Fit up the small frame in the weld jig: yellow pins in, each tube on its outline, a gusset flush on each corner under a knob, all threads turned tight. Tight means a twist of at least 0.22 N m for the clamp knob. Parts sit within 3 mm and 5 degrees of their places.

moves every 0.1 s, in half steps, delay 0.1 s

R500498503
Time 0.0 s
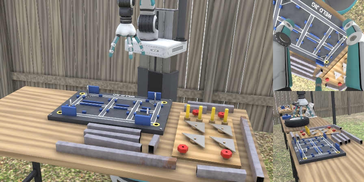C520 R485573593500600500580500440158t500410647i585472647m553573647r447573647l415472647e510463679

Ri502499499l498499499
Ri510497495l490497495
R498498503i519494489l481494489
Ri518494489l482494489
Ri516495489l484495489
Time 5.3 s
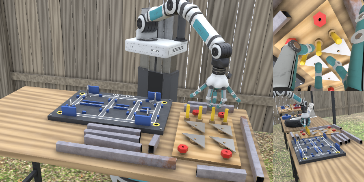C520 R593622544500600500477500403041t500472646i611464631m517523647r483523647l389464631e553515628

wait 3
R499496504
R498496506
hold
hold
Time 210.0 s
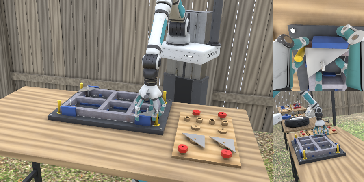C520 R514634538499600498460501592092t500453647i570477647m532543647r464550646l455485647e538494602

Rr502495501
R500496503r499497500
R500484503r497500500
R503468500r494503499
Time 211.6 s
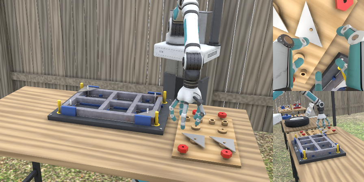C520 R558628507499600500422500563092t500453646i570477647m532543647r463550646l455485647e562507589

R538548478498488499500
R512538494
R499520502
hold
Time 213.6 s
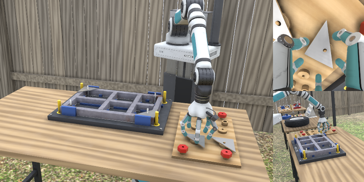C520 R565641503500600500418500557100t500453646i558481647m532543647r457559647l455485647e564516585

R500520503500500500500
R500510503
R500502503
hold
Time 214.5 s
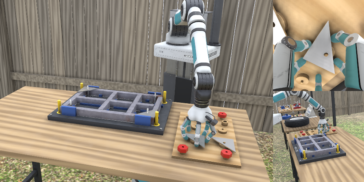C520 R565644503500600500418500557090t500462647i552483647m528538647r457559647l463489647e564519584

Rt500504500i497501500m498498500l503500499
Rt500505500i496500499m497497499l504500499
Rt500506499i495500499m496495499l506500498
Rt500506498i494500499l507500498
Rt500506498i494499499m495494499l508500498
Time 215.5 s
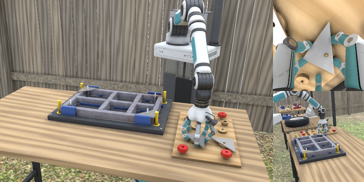C520 R565644503500600500418500557088t500463646i551484646m526536646r457559647l464489647e564519584

Rt500479499i518494499m509513500
Rt500493500i507498500m504505500l493498500
Rt500506501i497501500m499499500l499499500
Rt500509501i493502501m497496500l502500500
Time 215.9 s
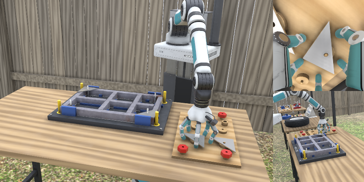C520 R565644503500600500418500557109t500444646i566479646m534547647r457559647l453485647e564519584

Rt500507500i494501501
hold
Ri498500500
Rm499499500
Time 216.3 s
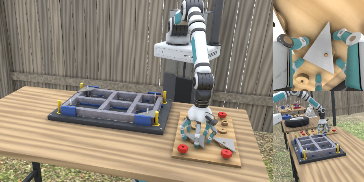C520 R565644503500600500418500557100t500453646i559481647m531543647r457559647l455486647e564519584

hold
hold
R498498503500502500500
R498498503500504500500
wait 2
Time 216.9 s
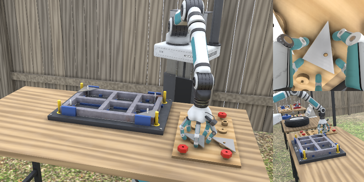C520 R565644503500600500419500558100t500453646i559481647m531543647r457559647l455486647e564519584

Rt500509500i492503500m495493500l510503500
Rt500511500
hold
hold
Rt500505500l504501499
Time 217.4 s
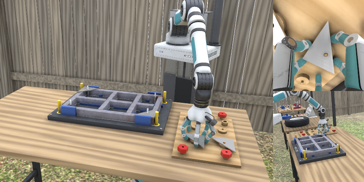C520 R565644503500600500419500558089t500462647i552484647m527537647r457559647l463489647e564519584

Rt500506500i498500500m499498500l506501498
Rt500508499i497500500m498497500l507501498
Rt500508498l508500498
Rt500508497i496499499m497496499l509500498
Rt500508496i495499499m496496499l509499497
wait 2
R499496504
R500494503
R500490503
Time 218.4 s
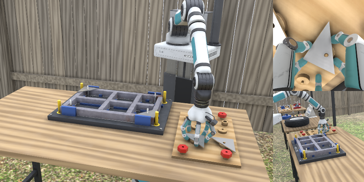C520 R565644503500600500418500558088t500463646i551484646m527537647r457559647l465489646e564519584

R499488502
R499490502
Rt500500501i499499500m499499499l500499501
Rt500499501i498498501l501499501
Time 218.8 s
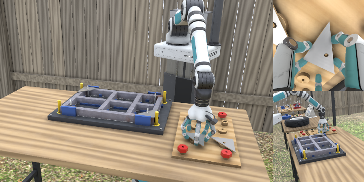C520 R565643503500600500419500558088t500464646i551484646m527537647r457559647l465489646e564518584

R499496504m498499499l501498501
Rt500502500i497497501l504499500
Rt500504499i496498500l505499498
R502500501t500506498i495499499l507500497
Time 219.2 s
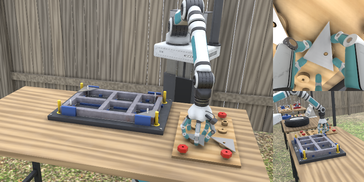C520 R565643503500600500419500558088t500461648i552483648m526536646r457559647l464488648e564518584

R503502502
R502502501
R500502503t500501499i498500499m500500501l501500500
R500502503m499499501l502500500
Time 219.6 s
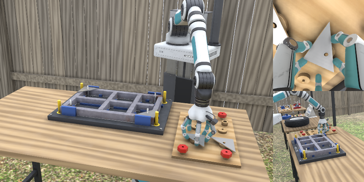C520 R566643502500600500419500558088t500463647i551484647m527537646r457559647l464489647e564519584

Rt500502499i497500498
Rt500503499i496500499m498498500l504499499
Rt500504499i495499499m498497500l505499499
Rt500493499i504497500m503505500l494497500
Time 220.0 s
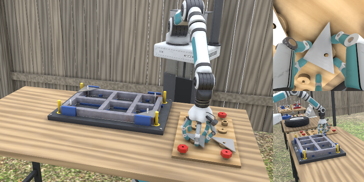C520 R566644502500600500419500558088t500462647i551484646m527537647r457559647l464489647e564519584

Rt500485499i509495500m507510500l489495500
Rt500480499i514494499m508512500l489496499
Rt500492500i508498500m503505500l492498499
Rt500503501i501501500m499499499l498500500
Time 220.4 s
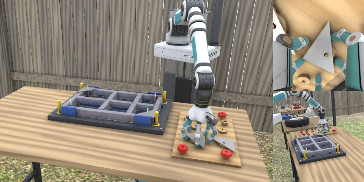C520 R566644502500600500419500558107t500445646i562479645m533546647r457559647l454485646e564519584

Rt500507501i496502501l501501500
Rt500505501l502501500
Rl502501500
Rt500501500
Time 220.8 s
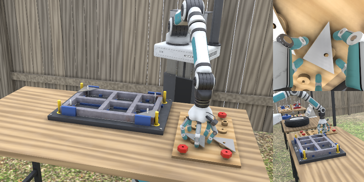C520 R566644502500600500419500558100t500453647i558481646m531544646r457559647l455486646e564519584

hold
hold
R499498504499502502500
R498500506499504502500
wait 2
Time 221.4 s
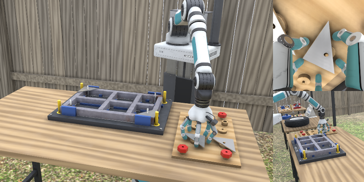C520 R566644503499600500420500559100t500453647i558481646m531544646r457559647l455486646e564518584

hold
Rt500511500i492503500m495493500l510503500
hold
Rt500508500
Rt500504500
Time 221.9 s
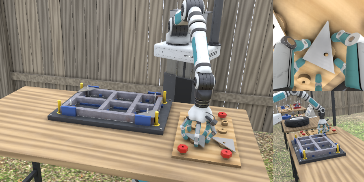C520 R566644503499600500420500559090t500462647i552484646m528538647r457559647l463488647e564519584

Rt500505499i498500500m498496500l503501500
Rt500506499i497500500m497495500l504501500
Rt500507498i495500500m496493500l506501500
Rt500507497i494500500m494493499l506501499
Ri493499500m493493498l507501498
Rt500506497m492493497l507500497
hold
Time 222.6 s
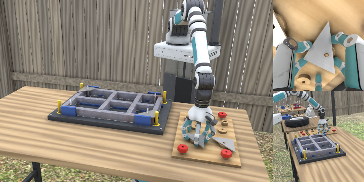C520 R566644503499600500420500559088t500463646i551484647m527536647r457559647l465489647e564519584

hold
R502496504
R503494502
R502490504
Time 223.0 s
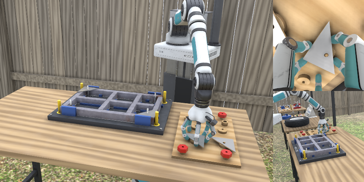C520 R566644503499600500420500559087t500463646i551484647m527536647r457559647l465489647e565518584

R500488503
R500488503
R500492503
hold
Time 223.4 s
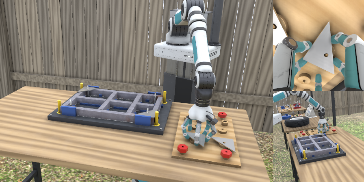C520 R566643503499600500420500559087t500463646i551484647m526536647r457559647l465489647e565518584

hold
R499484504
R498470503
R488454506498498499500
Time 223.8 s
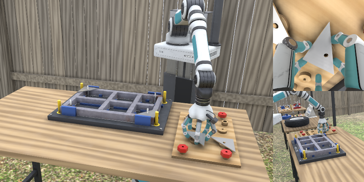C520 R566640503499600500420500559087t500463646i550485647m525536647r457559647l465489647e565516585

R475446511500494500500
R451446521500484500500
R429452531500474500500
R416460536500460500500
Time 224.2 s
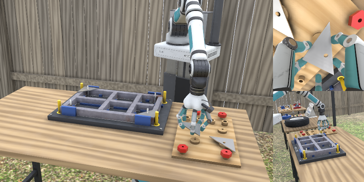C520 R556629507500600500413500549087t500463646i550485647m525536646r457559647l465489646e559506590

R410468537500448500500
R407476537500440500500
R407480537500436500500t500495502i504500500m505505501l495500502
R408484540502436501500m506506502
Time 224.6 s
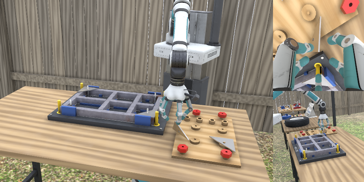C520 R536624514500600499400500508079t500468645i546483647m521531645r457559647l470489645e550499595

R425486533502448501500
R464494516500474500500
hold
hold
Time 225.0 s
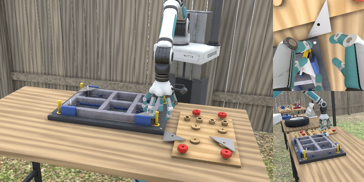C520 R526623518500600499401500484087t500463646i550483647m526536647r457559647l465489647e545497597

R500496503
hold
Rt500502500r501499501
R500500503t500514501i498502503m498498503r503497503l502502503
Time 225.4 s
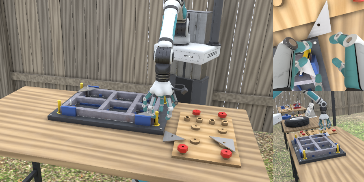C520 R526623518500600500401500484087t500463646i550483647m526536647r457559647l465489647e545497597

Rt500533499i487507507m494492507r516480508l505505505
Rt500549490i480511508m490488508r526468508l507508507
Rt500547483i479511505m490487505r525470505l507507505
Rm493491502r516481502l506505502
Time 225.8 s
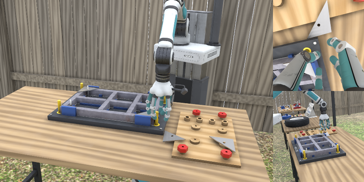C520 R526623518500600500401500484041t500511640i536492656m519528656r477535656l469495655e545497597

Ri492503500m497496500
Rt500502498i494502500m497496499r504495500l504502500
Rt500495504i493501495m496495495r505492495l505501496
Rt500490507i492500482m496494482r505491481l507498482
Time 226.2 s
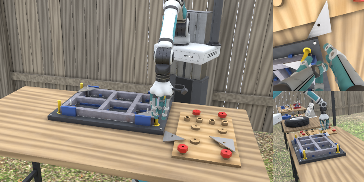C520 R526623518500600500401500484033t500522633i525496655m514520654r486524655l475498654e545497597

Rt500481512i498497463m500498464r500496462l502495463
Rt500485509i505495459m504505462r495503459l495493460
Ri509495472m503506473r496506470
Rt500490506m503506486r499503485
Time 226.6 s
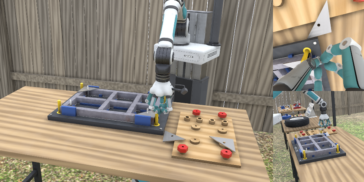C520 R526623518500600500401500484019t500505643i522493612m514519614r486519613l478493612e545497597

Ri504498496r498503496l496499496
Rm501502497
R504498501500498500500i501500499l499500499
R516498494500496500500
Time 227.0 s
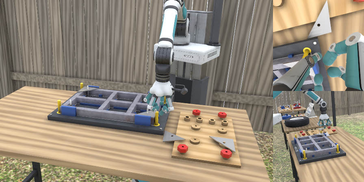C520 R526623518500600500401500484020t500500647i526491608m516522609r484521609l474492608e546497597

R533504484500488500500
R551516477500470500500
R556534476500458500500
R543556481500456500500
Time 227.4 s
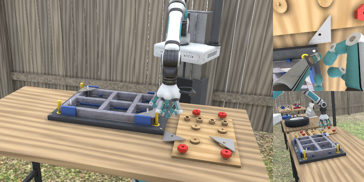C520 R536627513500600500406500465020t500500647i526492608m516522609r484522609l474492608e550502593

R523566492498462499500
R508552499498478499500
R502532501
R500514503
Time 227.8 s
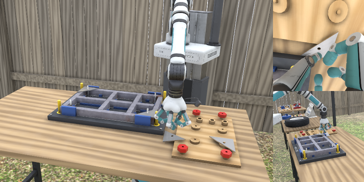C520 R539639512500600500415500448020t500500647i526492608m516522609r484522609l474492608e551510588

hold
hold
hold
R498506503
R498514503
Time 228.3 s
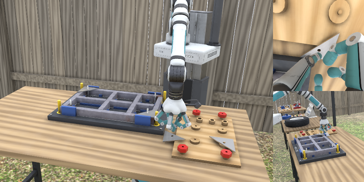C520 R539640512500600500414500448020t500500647i526492608m516522609r484522609l474492608e551510588

R499518502
R499518502
R499516504
R499514504
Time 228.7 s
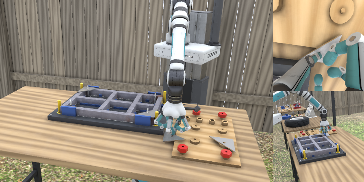C520 R539644512500600500414500448020t500500647i526492608m516522609r484522609l474492608e551513587

R500508503
hold
hold
R497500493
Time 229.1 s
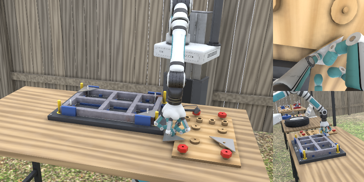C520 R539645512500600500414500448021t500502646i526492608m516522609r484522609l474492608e551514587

R494500484t500497502
R492500480
R493500478
R493502478
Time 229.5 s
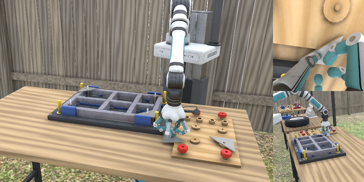C520 R538645507500600500414500448020t500500647i526492608m516522609r484522609l474492608e550518585

R492502480t500498501
R489502480
R488502479
R486504482499500502500
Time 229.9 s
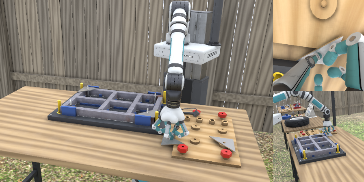C520 R536645502500600500414500448020t500500647i526492608m516522609r484522609l474492608e549522584

R483504486
R479506488
R477508491t500499500
R476508495
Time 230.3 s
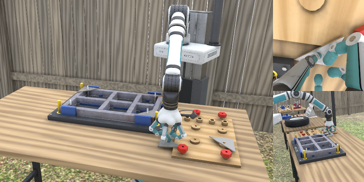C520 R532646499500600500414500448020t500500647i526492608m516522609r484522609l474492608e547527583

R475508497
R475508497
R474510499
R476510500
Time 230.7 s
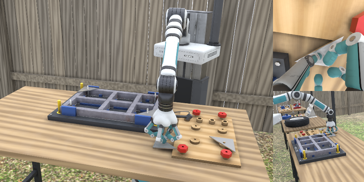C520 R527646497500600499414500448020t500500646i526492608m516522609r484522609l474492608e545530583

R476510500
R474510499
R471508499
R474500499
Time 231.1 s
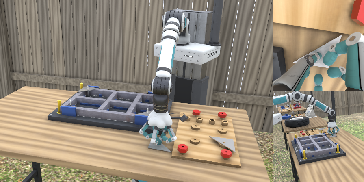C520 R521648496500600500414500449020t500500646i526492608m516522609r484522609l474492608e542533582

R476500500
R476500500t500499501
R474500499
R474500499
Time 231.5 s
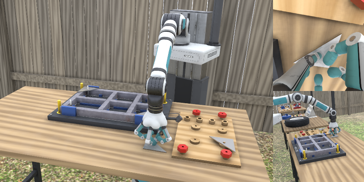C520 R516648496500600500414500448020t500499647i526492608m516522609r484522609l474492608e540536583

R474500499
R477500498
R477500498t500500501
R476500500
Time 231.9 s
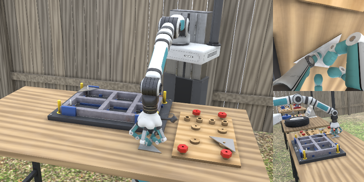C520 R511648494500600500414500448020t500499647i526492608m516522609r484522609l474492608e538540583

R477500501t500499500
R486502502t500500499
Rt500499500
R499500502
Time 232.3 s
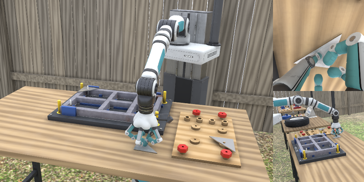C520 R508648494500600500414500448021t500501646i526492608m516522609r484522609l474492608e536543583

hold
hold
Rt500498501
R502494504
R502484504t500497501
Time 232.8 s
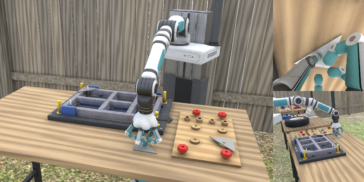C520 R508648494500600500414500448021t500501646i526492608m516522609r484522609l474492608e536543583

R496470502
R490458497500502500500t500500499
R486458495500504500500
R485470497500504500500t500501500
